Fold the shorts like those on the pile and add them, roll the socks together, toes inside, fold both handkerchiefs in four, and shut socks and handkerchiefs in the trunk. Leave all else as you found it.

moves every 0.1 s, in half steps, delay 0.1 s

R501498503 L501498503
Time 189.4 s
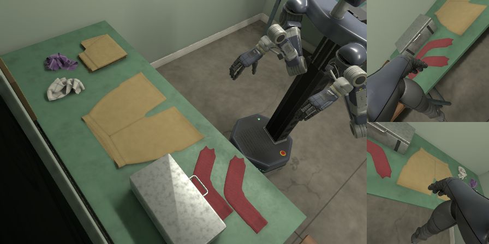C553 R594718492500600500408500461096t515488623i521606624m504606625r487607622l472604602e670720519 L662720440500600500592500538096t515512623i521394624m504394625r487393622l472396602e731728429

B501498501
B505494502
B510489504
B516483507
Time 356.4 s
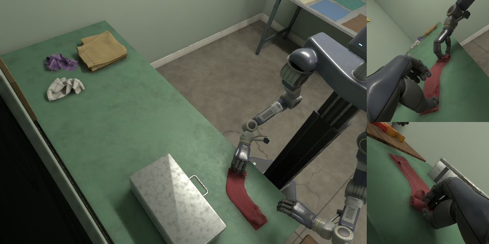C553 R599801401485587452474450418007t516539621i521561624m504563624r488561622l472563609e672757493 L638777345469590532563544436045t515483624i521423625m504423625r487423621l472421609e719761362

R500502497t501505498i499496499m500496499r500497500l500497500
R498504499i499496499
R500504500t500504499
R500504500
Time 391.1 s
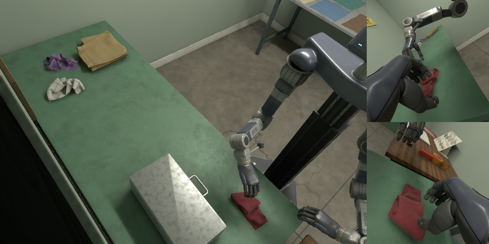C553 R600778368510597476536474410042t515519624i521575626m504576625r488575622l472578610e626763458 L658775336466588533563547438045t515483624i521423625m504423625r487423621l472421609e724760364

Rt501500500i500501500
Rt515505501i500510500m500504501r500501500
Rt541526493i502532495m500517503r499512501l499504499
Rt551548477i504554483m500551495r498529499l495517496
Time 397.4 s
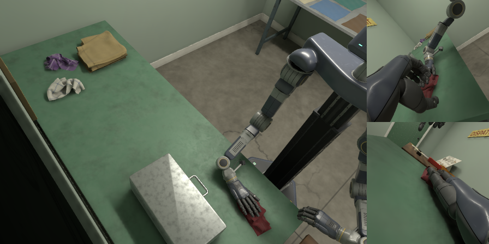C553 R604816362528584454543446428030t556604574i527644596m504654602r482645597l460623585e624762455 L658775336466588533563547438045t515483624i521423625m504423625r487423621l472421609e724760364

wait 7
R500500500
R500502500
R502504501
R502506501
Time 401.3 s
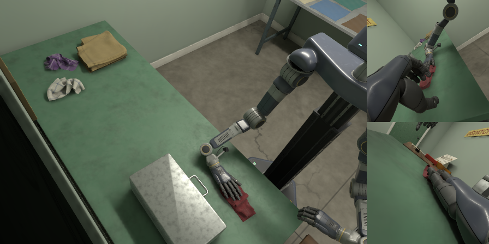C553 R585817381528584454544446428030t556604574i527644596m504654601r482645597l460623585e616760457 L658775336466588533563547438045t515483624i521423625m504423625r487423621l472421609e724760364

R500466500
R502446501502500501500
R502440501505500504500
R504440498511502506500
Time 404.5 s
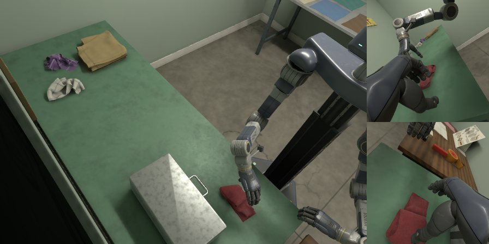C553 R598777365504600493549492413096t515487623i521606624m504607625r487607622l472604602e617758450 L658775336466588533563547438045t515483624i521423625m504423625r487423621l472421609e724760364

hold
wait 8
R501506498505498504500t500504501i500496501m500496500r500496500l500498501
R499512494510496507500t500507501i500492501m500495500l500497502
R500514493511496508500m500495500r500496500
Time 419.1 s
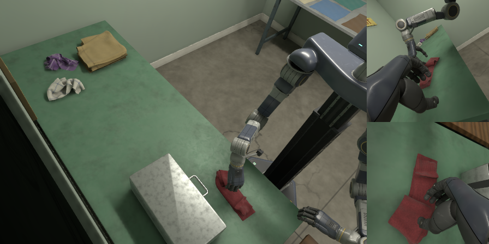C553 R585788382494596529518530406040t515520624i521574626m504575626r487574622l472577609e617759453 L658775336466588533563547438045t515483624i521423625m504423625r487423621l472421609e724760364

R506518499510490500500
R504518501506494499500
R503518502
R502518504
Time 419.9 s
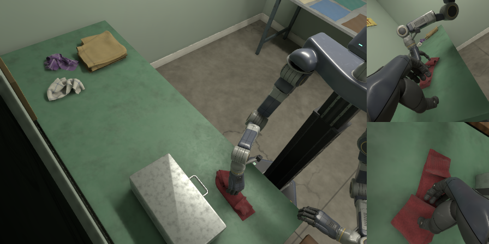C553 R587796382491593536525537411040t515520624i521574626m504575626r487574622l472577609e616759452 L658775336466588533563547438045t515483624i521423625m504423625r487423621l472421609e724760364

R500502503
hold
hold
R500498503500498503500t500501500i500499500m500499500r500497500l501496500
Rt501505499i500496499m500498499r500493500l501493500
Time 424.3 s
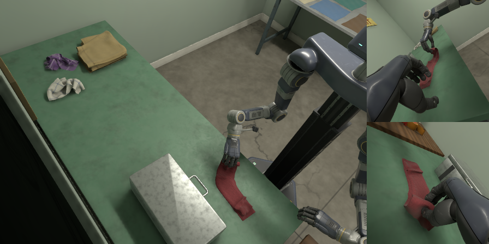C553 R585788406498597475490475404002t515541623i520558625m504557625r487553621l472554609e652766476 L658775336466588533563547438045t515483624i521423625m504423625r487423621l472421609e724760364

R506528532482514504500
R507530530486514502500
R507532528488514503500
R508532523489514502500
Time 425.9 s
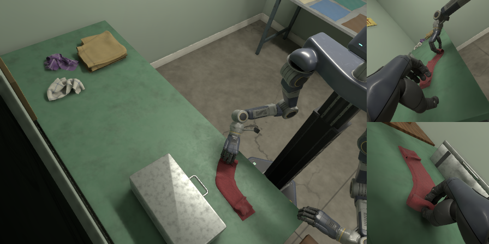C553 R587797414494597476475475406002t515541623i520558625m504557625r487553621l472554609e665762479 L658775336466588533563547438045t515483624i521423625m504423625r487423621l472421609e724760364

R499492492532500491500
R499494492532500491500
R499494492533498492500
R499494492533498492500
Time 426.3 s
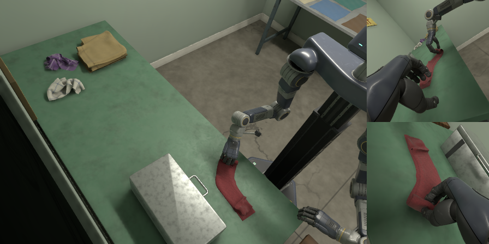C553 R587796413500600501475501403002t515541623i520558625m504557625r487553621l472554609e655765477 L658775336466588533563547438045t515483624i521423625m504423625r487423621l472421609e724760364

R497496490533500492500
R498496489532500491500i500492498
R498496489532498491500
R498498489533498492500m500497499
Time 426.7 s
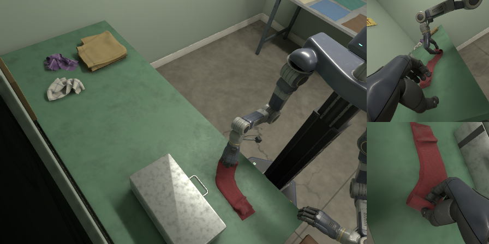C553 R586795411506596525476526406002t516541623i521557625m504557625r487552621l472554609e641766472 L658775336466588533563547438045t515483624i521423625m504423625r487423621l472421609e724760364

R498500489533500492500i500492497r500499500
R498500489532500491500t501510496m500497499l500499500
R497500490532498491500
R496500489533498492500
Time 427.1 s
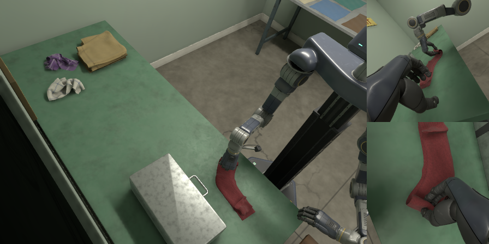C553 R586795410512586549479550416001t516540623i521557625m504556625r487552621l472554609e628765464 L658775336466588533563547438045t515483624i521423625m504423625r487423621l472421609e724760364

R497500488533498492500
R498500486528498493500
R499500484522498494500
R497502480
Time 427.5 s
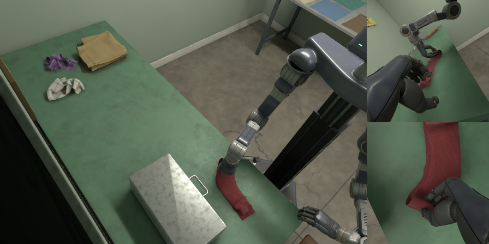C553 R585795407516572568484569430001t516540623i521556625m504556625r487552621l472553609e618760455 L658775336466588533563547438045t515483624i521423625m504423625r487423621l472421609e724760364

R494504475497498500500
R492506474490498503500
R495506476490498503500
R498502486
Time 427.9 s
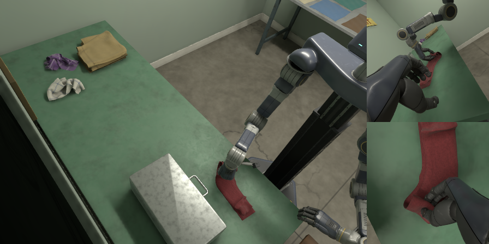C553 R584796401515572567485569429001t516540623i521556625m504556625r487552621l472553609e615758450 L658775336466588533563547438045t515483624i521423625m504423625r487423621l472421609e724760364

hold
hold
hold
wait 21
R499498502492502501500
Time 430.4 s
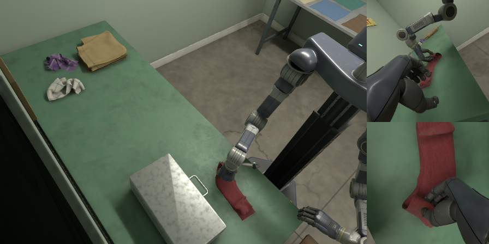C553 R583796400514573566485568428001t516540623i521556625m504556625r487552621l472553609e615757450 L658775336466588533563547438045t515483624i521423625m504423625r487423621l472421609e724760364

R500498500482502504500t500505499i499496499m500499500r500503500l500503500
R500500500479500504500t500498501i499501500m500503501r500507500l500505500
R500500500482500504500t499492501i500505500m500505500r500508500l500509500
R500500500482500504500t499492501i500505500m500505500r500508500l500508500
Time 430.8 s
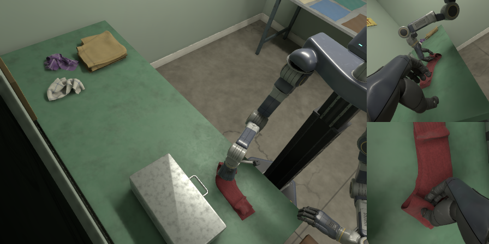C553 R583796399513580558483560422003t516539624i521557625m504557625r487555621l472556609e618759453 L658775336466588533563547438045t515483624i521423625m504423625r487423621l472421609e724760364

R500500500479500504500t500493500
R500500500479500504500t500496500i500503500m500503500r500504500l500504500
R500500500481500506500t500497500i500503500m500503500r500504500l500504500
R500502500482500504500
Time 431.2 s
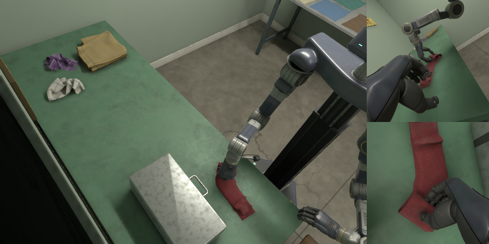C553 R583797398510588546481547414017t515531624i521562625m504562625r487563621l472564609e622762458 L658775336466588533563547438045t515483624i521423625m504423625r487423621l472421609e724760364

R500502500480500503500t500497500i500503500m500503500r500503500l500503500
R500502500479500504500t500498500l500502500
R500504500481502506500t500497500i500503500m500503500r500503500l500503500
R500504500481500506500
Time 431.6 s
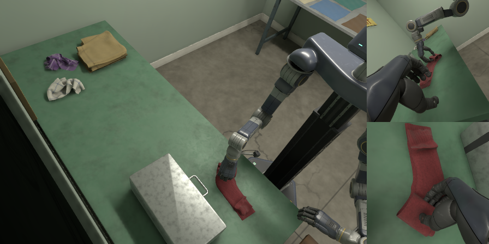C553 R583797397507594532480533408023t515528624i521566625m504566625r487567621l472568609e627764462 L658775336466588533563547438045t515483624i521423625m504423625r487423621l472421609e724760364

R500504500480500503500t500497500i500503500m500503500r500503500l500503500
R500504500480500503500
R502504501482500504500i500501500
R500502503488500503500
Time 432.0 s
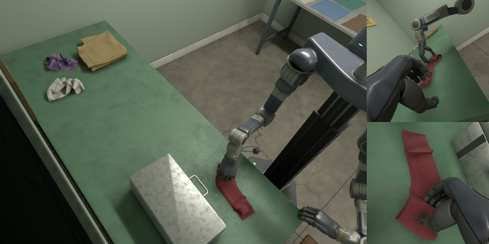C553 R582799396504598518478519404029t515525624i521569625m504569625r487570621l472571609e633765466 L658775336466588533563547438045t515483624i521423625m504423625r487423621l472421609e724760364

hold
hold
hold
R502500501
hold
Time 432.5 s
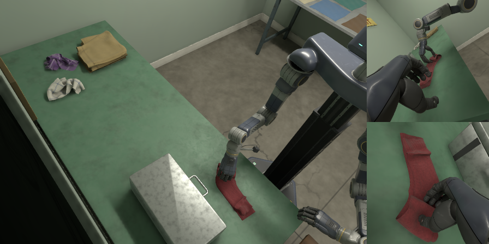C553 R582799396503599513478513403030t515524624i521569625m504569625r487570621l472572609e635766468 L658775336466588533563547438045t515483624i521423625m504423625r487423621l472421609e724760364

hold
Rt501500500
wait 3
R500484503494500501500t500498500i500501500m500501500r500501500l500501500
R500468503490500503500t500497500i500502500m500502500r500502500l500502500
R502466504488500503500t500498500
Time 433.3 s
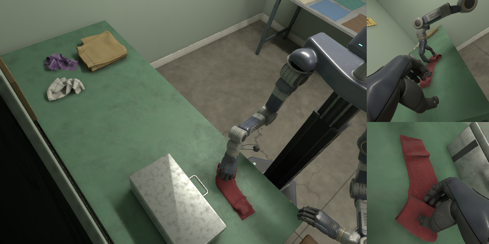C553 R582797396503599510478511403031t515524624i521570625m504570625r487571621l472572609e635766468 L658775336466588533563547438045t515483624i521423625m504423625r487423621l472421609e724760364

R501472506488500503500t500498500i500502500m500502500l500502500
R501478508479498504500t500499500
R503482512474498505500t500499500i500501500r500501500l500502500
R504486518471498506500i500501500m500501500
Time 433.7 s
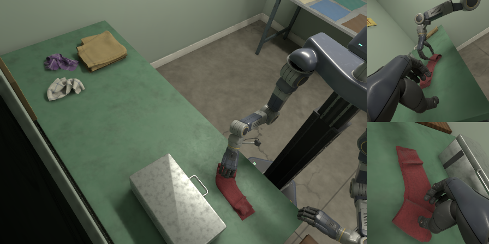C553 R583791396500600497479497402036t515522624i521572625m504572625r487572621l472574609e639766471 L658775336466588533563547438045t515483624i521423625m504423625r487423621l472421609e724760364

R506488522468498506500t500499500i500501500m500501500r500502500l500502500
R505490526468498506500i500501500m500501500
R507492530470498507500t500498500i500502500m500501500r500502500
R508494533471498506500m500501500
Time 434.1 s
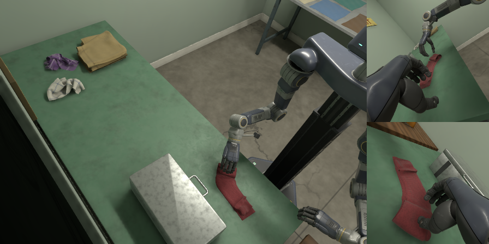C553 R583789400495596474481474405037t515521624i521573625m504573625r487574621l472576609e650766476 L658775336466588533563547438045t515483624i521423625m504423625r487423621l472421609e724760364

R508498533472498504500i500501500
R503500522482498504500
R501500508
hold
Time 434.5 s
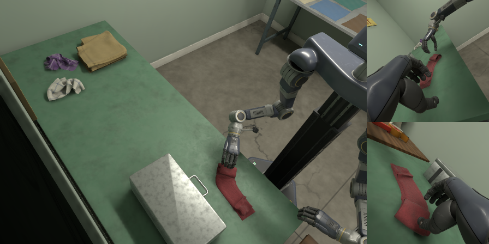C553 R584788405492591459483458411040t515520624i521574625m504574625r487575621l472576609e659764478 L658775336466588533563547438045t515483624i521423625m504423625r487423621l472421609e724760364

hold
hold
hold
R503498502
hold
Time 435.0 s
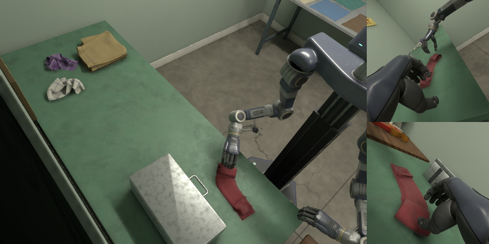C553 R584788405492591459483458411040t515519624i521574625m504574625r487575621l472576609e659764478 L658775336466588533563547438045t515483624i521423625m504423625r487423621l472421609e724760364

hold
hold
R506504512486502502500i500499500r500499500
R510508523474504505500t500501500r500498500l501499500
R512512527471504506500t500505500i500497500m500499500
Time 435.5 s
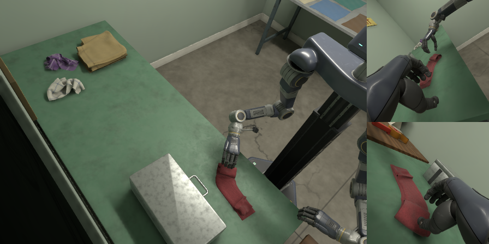C553 R585788405492589455483455412040t515519624i521574625m504574625r487575621l472576609e661764479 L658775336466588533563547438045t515483624i521423625m504423625r487423621l472421609e724760364

R509514522471504506500t500502500i500498500m500498500l500499500
R506516515471506506500t500503500i500498500
R503518512474506505500t500499500i500501500
R501520506485502504500i500501500
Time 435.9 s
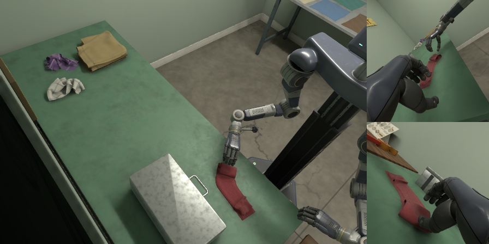C553 R587791409486577437483436425035t515523624i521572625m504573625r487573621l472575609e668761479 L658775336466588533563547438045t515483624i521423625m504423625r487423621l472421609e724760364

R500524500
R499526494
R500526493500500500500
R501518496
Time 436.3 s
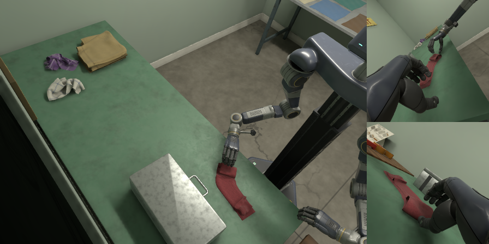C553 R586796409484572432483431430036t515522624i521573625m504572625r487573621l472575609e668762479 L658775336466588533563547438045t515483624i521423625m504423625r487423621l472421609e724760364

hold
hold
R500500500r500498500l500498500
R500502497t500503500i500497500m500499500r500496500l500496500
R499504494t500508498i500495499m500498499
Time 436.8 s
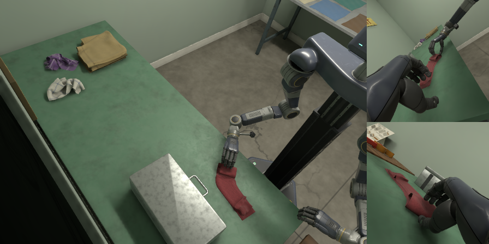C553 R586798408484572432483431430035t515523624i521573625m504572625r487573621l472575609e667762478 L658775336466588533563547438045t515483624i521423625m504423625r487423621l472421609e724760364

R499504494t500508498i500495499m500497499r500496500l500496500
R499502494t501510498i500494499m500496499r500496500l500496500
R499500494t501504500i500497500m500498500
R499502494t500497502i500498501m500497501r500497500l501497500
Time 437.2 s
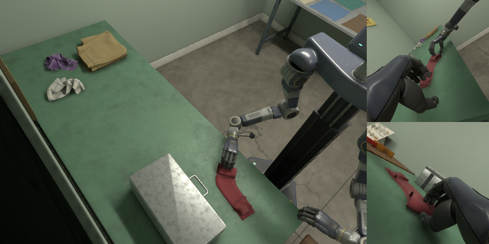C553 R586799406484572433483431430021t515532622i521567624m504569624r487568621l472569609e666762478 L658775336466588533563547438045t515483624i521423625m504423625r487423621l472421609e724760364

R498502496t499497502i500498501m500497501r500496500l501497500
R498502496i500497501m500496501
R499502494t500502501i500495500m500495500r500496500l500496500
R501504496t500502501m500495500
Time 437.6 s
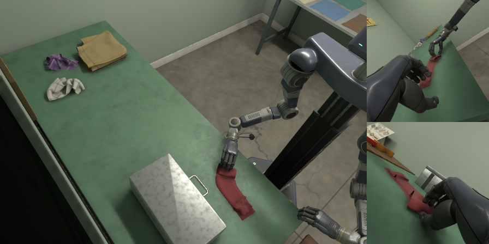C553 R585799405484572432483431430019t515531624i521564626m504565625r487563621l473566609e665762478 L658775336466588533563547438045t515483624i521423625m504423625r487423621l472421609e724760364

R501504496t500503499i500497499m500499499r500495500l500494500
Rt500509497i500494498m500497499r500494500l500494500
Rt501510497i500493498m500497499
hold
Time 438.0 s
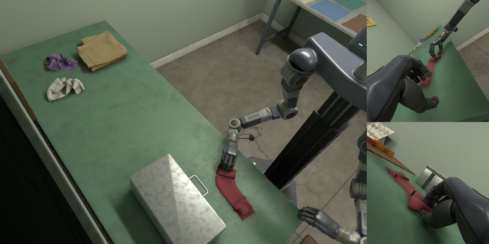C553 R585800404484572433483431430009t515536623i521559625m504561625r487558621l472560609e665763478 L658775336466588533563547438045t515483624i521423625m504423625r487423621l472421609e724760364

Rt501508498i499495499
Ri499494498m500498499l500499500
Rt501508497i499493498r500499500
Rt501508497m500497499r500498500l500499500
Rl500499500
hold
Ri500493498
hold
Rt501509497
Rl500499500
R500496500508498499500i499493497
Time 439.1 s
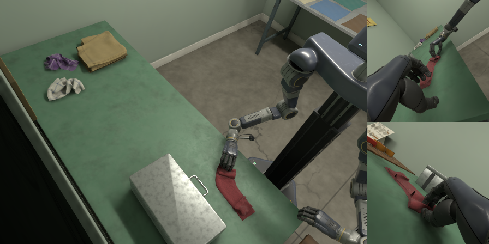C553 R585800404484572432483431430003t515540623i521557625m504558624r487554622l472556609e665763478 L658775336466588533563547438045t515483624i521423625m504423625r487423621l472421609e724760364

R500490497522496497500m500497499r500499500
R499486494531494496500
R500486493532492494500
R499486494532494494500m500498500
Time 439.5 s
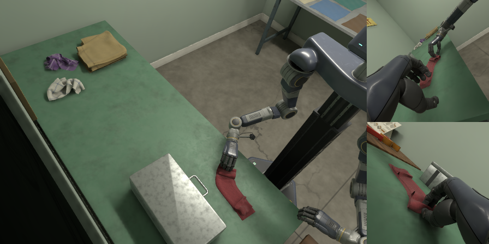C553 R585799403487581443484442420003t515540623i521557625m504558624r487553622l472555609e664763479 L658775336466588533563547438045t515483624i521423625m504423625r487423621l472421609e724760364

R499486494535494494500
R499486492535492494500i500493498
R499488492535492494500
R502492491534494495500
